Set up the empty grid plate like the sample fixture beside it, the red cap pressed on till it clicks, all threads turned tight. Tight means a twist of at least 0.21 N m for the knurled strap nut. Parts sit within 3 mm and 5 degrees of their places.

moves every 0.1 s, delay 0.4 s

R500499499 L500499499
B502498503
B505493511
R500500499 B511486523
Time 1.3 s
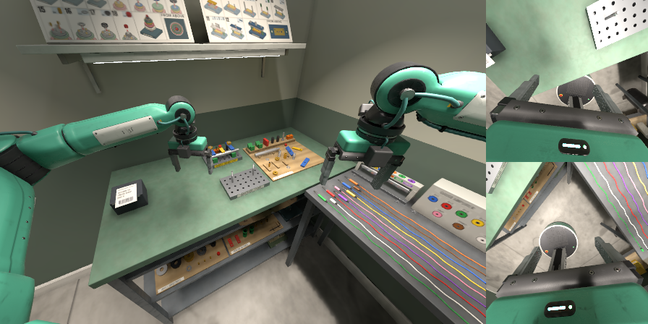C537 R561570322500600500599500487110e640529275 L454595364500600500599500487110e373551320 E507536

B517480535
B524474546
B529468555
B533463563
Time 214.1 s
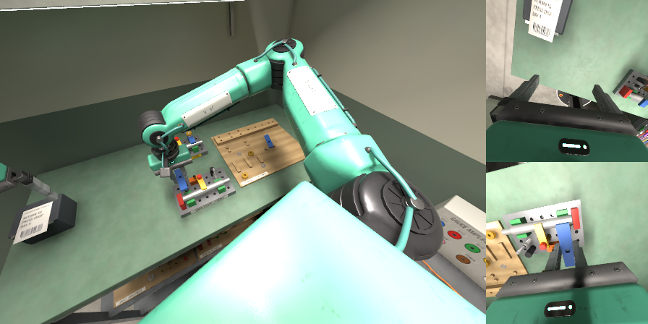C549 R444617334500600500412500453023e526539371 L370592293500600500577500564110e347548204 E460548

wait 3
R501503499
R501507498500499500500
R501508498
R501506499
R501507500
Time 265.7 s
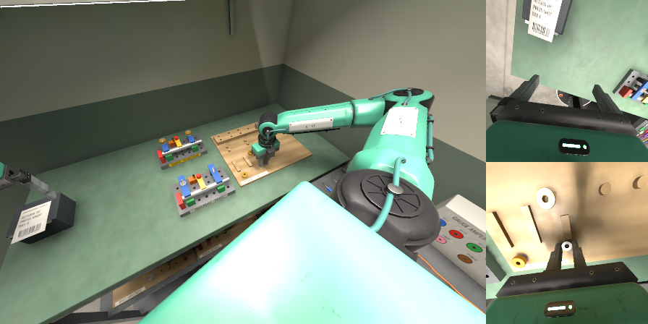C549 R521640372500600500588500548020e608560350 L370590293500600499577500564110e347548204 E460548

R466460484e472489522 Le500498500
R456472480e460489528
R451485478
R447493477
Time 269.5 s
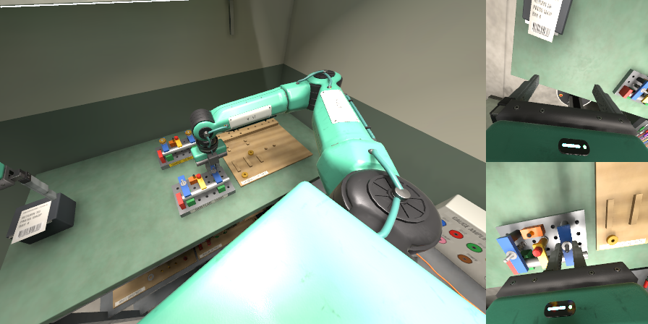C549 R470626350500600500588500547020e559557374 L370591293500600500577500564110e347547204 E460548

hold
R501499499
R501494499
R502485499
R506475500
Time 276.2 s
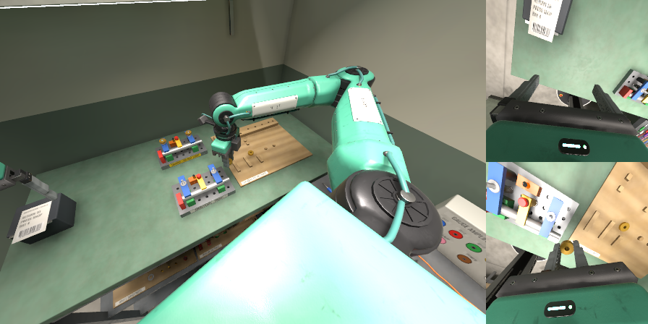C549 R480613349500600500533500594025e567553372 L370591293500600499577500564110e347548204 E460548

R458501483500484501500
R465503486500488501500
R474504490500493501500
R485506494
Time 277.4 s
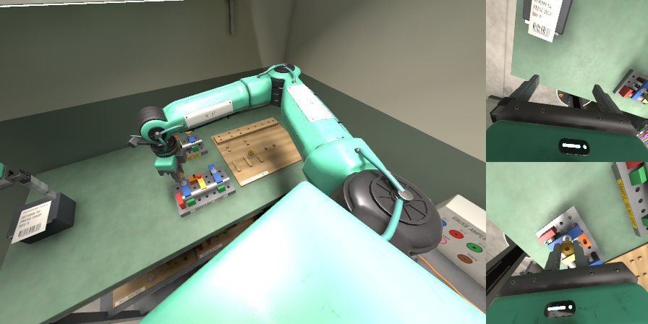C549 R443616336499600500493500600025e528553374 L370590293500600500577500564110e347548204 E460548

R502499500
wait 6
R501503499
R501507499
R501508499
R501506500
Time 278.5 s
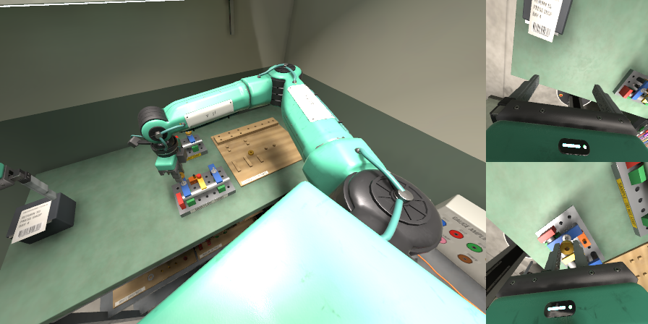C549 R443616336499600500493500600025e529553374 L370591293500600500577500564110e347548204 E460548

R501506500
R501507500
R501508499
R501508499
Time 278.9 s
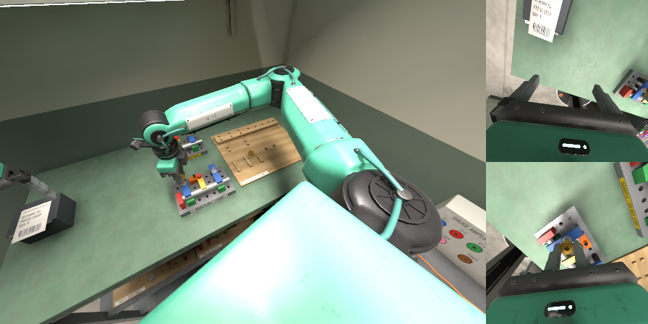C549 R443619336499600500493500600025e528555374 L370591293500600500577500564110e347548204 E460548

R501505499
hold
hold
R501501499500524500500e499498500
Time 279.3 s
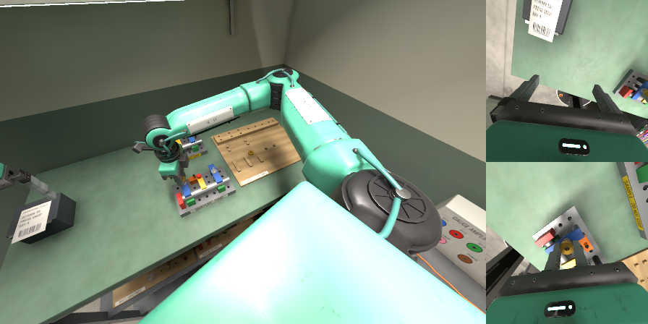C549 R443622336499600500493500600025e528557374 L370591293500600500577500564110e347548204 E460548

R501501499500549500500
R501501499500560501500
R501501499500561501500
R501501499500561501500e500502500
R501501499500561501500
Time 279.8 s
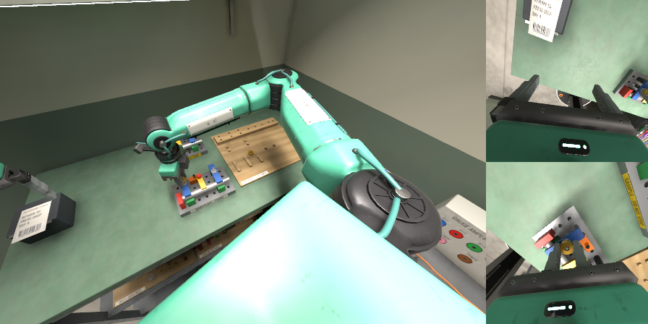C549 R443623336500600500515500599025e528556374 L370591293500600500577500564110e347548204 E460548

R500501499500561501500
R500501499500561501500
R500501499500561501500e499503500
R500501499500561501500
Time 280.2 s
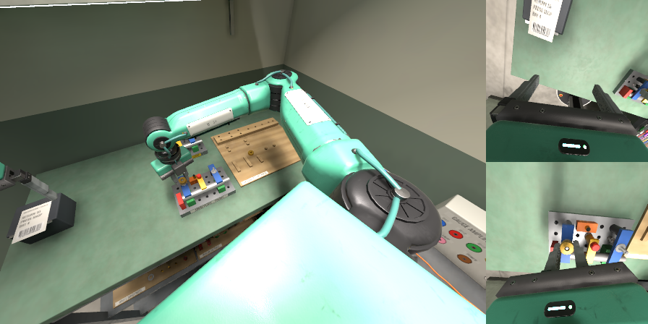C549 R443623336500600500585500552025e528557374 L370591293500600500577500564110e347548204 E460548

R500501499500561501500
R500501499501561501500e499502500
R500501499501561501500
R500500499501561502500
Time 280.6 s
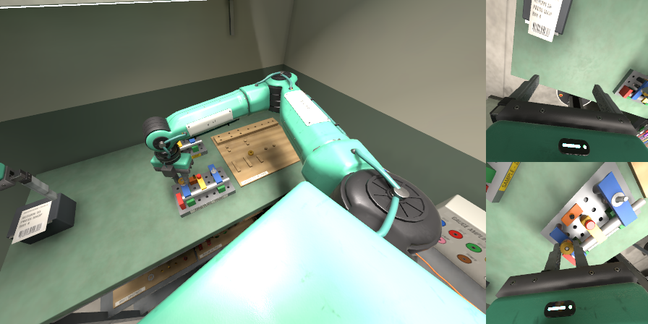C549 R443623336500600500595500469025e527558374 L370591293500600499577500564110e347548204 E460548

R500500499501561502500
R500500499501561501500e499501500
R500500499500561501500
R500500499500561501500
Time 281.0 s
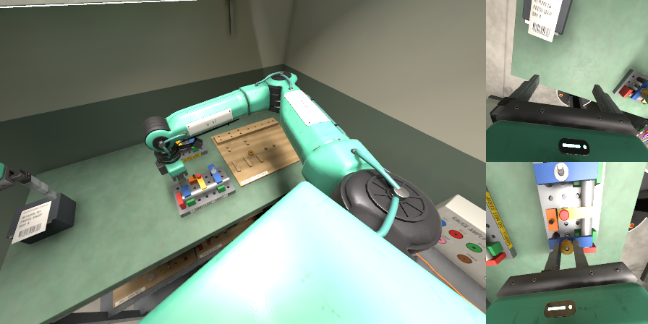C549 R443623336501600500537500407025e528559374 L370591293500600500577500564110e347548204 E460548

R500500499501561501500
R500500499501561501500e499501500
R500500499500561501500
R500500499500561501500
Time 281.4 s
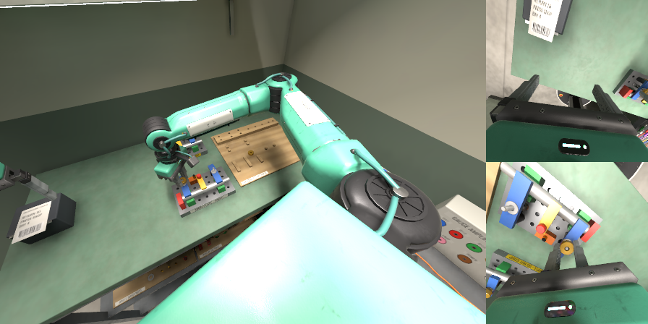C549 R443623336500600500453500412025e528560374 L370591293500600500577500564110e347548204 E460548

R500500499500561501500
R500500499500561501500e500503500
R500500499500561501500
R500500499501556501500
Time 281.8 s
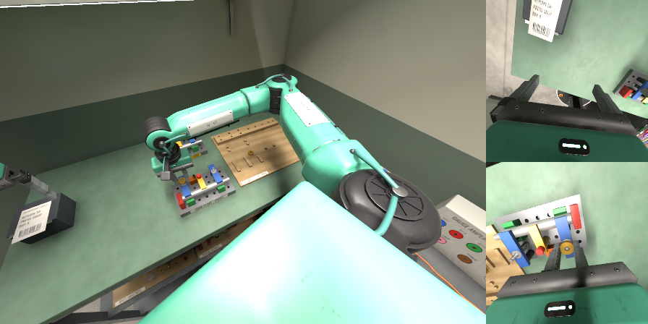C549 R443623336500600500402500479025e528561374 L370591293500600500577500564110e347548204 E460548

R500500499501536501500
hold
R500500499500503501500
hold
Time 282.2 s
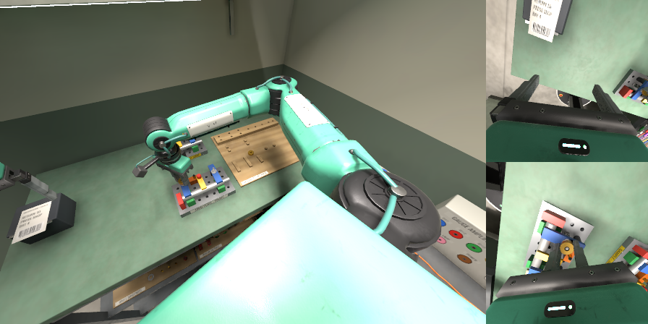C549 R443623336500600500421500562025e528562374 L370591293500600500577500564110e347548204 E460548

hold
R500500499500476501511
R500500499500452501500e500498500
R501500500500441500500
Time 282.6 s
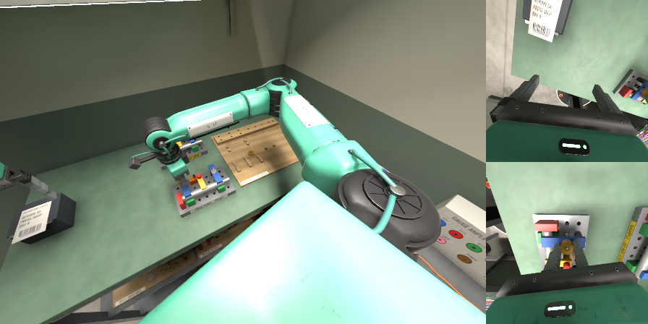C549 R443623336500600500437500578025e528562374 L370591293500600500577500564110e347548204 E460548

R501499500501442500500
R501499500501442500500
R501499499500442500500e499496500
R501499500500442500500
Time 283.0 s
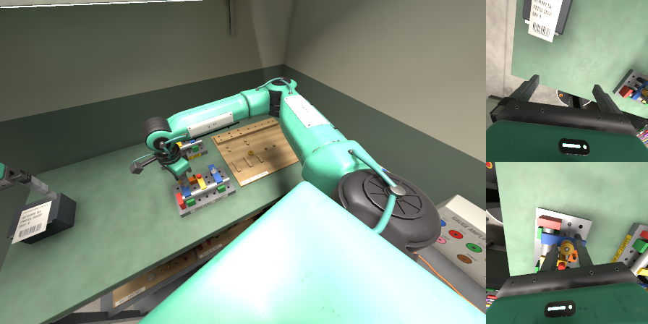C549 R443624336500600500410500544036e528562374 L370591293500600500577500564110e347548204 E460548

R501499500500442500500
R501499499500442500500
R501499499500442500500
R501499499500442500500
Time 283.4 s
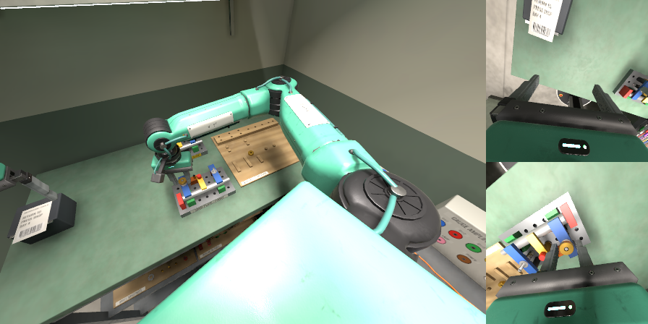C549 R443624336500600500407500463036e528561374 L370591293500600500577500564110e347548204 E460548

R501499500500442499500e498496500
R501499500501442499500
R501499499500441500500
R501499499500442500500
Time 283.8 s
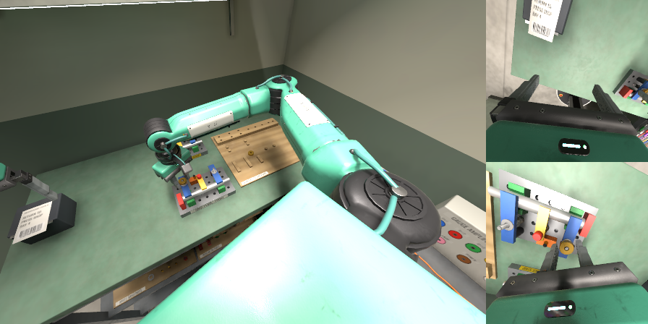C549 R443624336499600500466500406036e528561374 L370591293500600500577500564110e347548204 E460548

R502500500500442500500
R501500500500442500500e499497500
R501499499500442499500
R501498499501442499500
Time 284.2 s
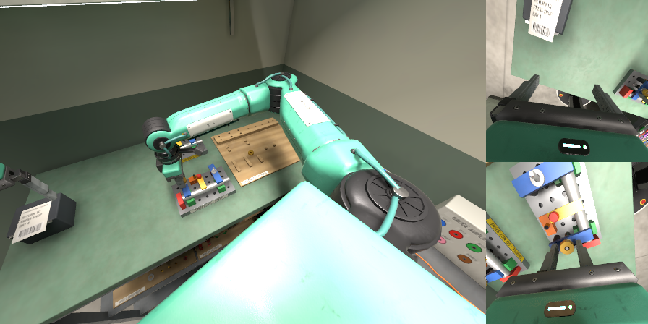C549 R443623336500600500547500412036e528559374 L370591293500600500577500564110e347548204 E460548

R501499499500442500500
R501500500500442500500
R501500500500441500500e499498500
R501499500500441499500
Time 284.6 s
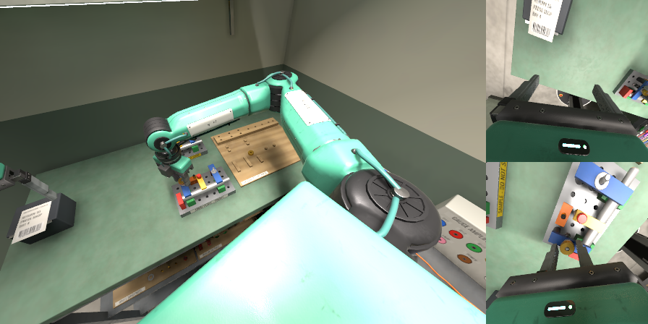C549 R443623336500600500597500476036e528558374 L370591293500600500577500564110e347548204 E460548

R501499499500442499500
R501500499500442500500
R501499500500442500500
R501499500500442500500e498497499
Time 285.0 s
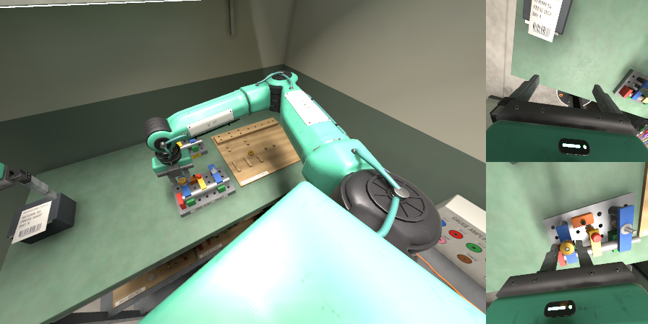C549 R443624336499600500582500557036e528557374 L370591293500600500577500564110e347548204 E460548

R501499499501446500500
R501499499501465500500
R501498500500486500500
R501499500
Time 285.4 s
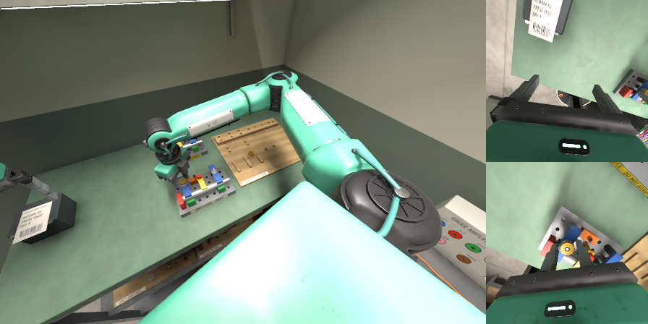C549 R443624336500600500513500599036e528557374 L370591293500600500577500564110e347548204 E460548

hold
R501500499500501500464
hold
hold
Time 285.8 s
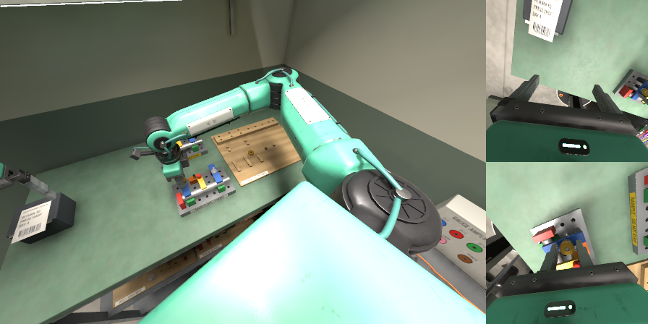C549 R443623336499600500471500596036e528556374 L370590293500600500577500564110e347548204 E460548

hold
R501499500500504500500
R501499500500523500500
R501499500500544500500
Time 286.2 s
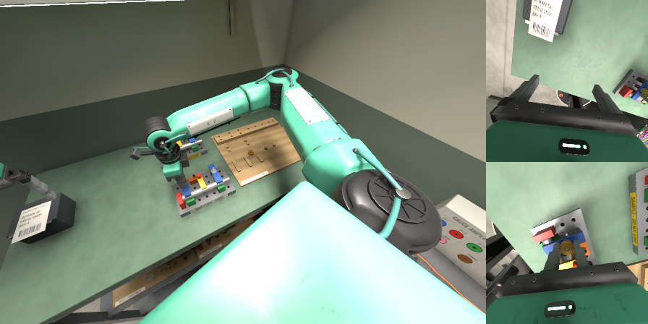C549 R443623336499600500472500596027e528556374 L370590293500600500577500564110e347548204 E460548

R501499500500556500500
R501499499500558501500e497500499
R501499499500558501500
R501499499500558501500
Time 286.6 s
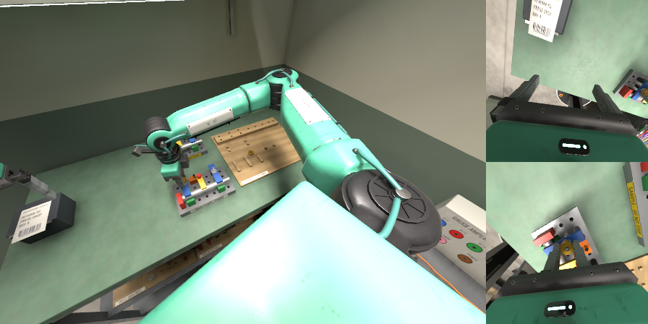C549 R443623336500600500503500600027e528557374 L370591293500600500577500564110e347548204 E460548

R501499499500558501500
R501499499500559501500e499502500
R501500499500559501500
R501500499500558501500
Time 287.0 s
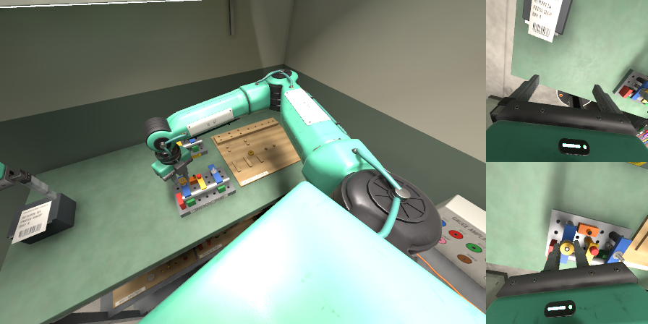C549 R443623336500600500576500565027e528557374 L370591293500600500577500564110e347548204 E460548

R500500499500558501500e499503500
R500500499500558501500
R500500499500558502500
R500500499500559502500e500501500
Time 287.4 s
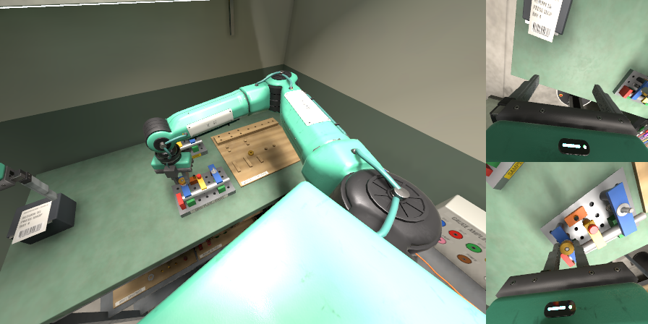C549 R443624336500600501599500486027e528558374 L370591293500600500577500564110e347548204 E460548

R500500499500559501500
R500500499500558501500
R500500499501558501500
R500500499501558501500
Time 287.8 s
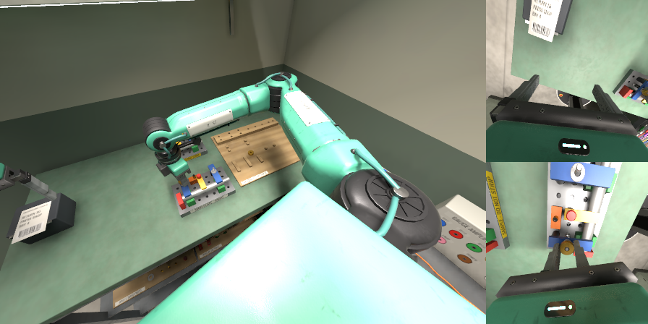C549 R443623336500600500555500417027e528558374 L370591293500600499577500564110e347548204 E460548

R500500499501558501500e499501500
R500500500500558501500
R500500500500559501500
R500500500501559501500
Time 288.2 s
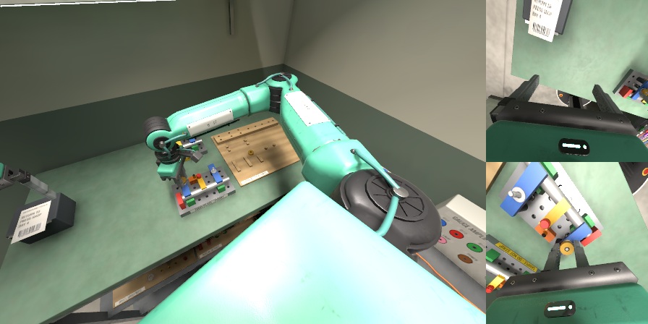C549 R443623336500600500475500403027e528559374 L370590293500600499577500564110e347548204 E460548

R500500500500558501500
R500500500500558501500e500502500
R500500500500559501500
R500500500500558501500
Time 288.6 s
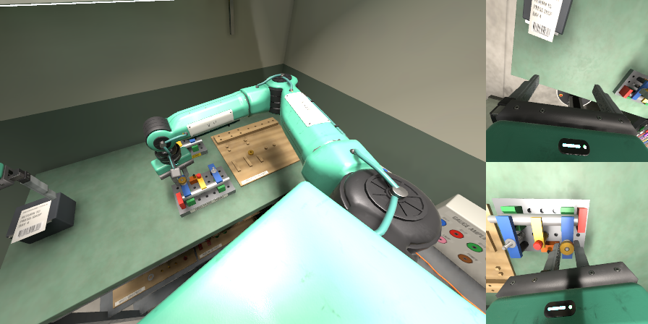C549 R443623336500600500411500455027e528560374 L370590293500600500577500564110e347548204 E460548

R500500500500558501500
R501500500500555501500e498502499
R501500500500535501500
R501500500501514501500
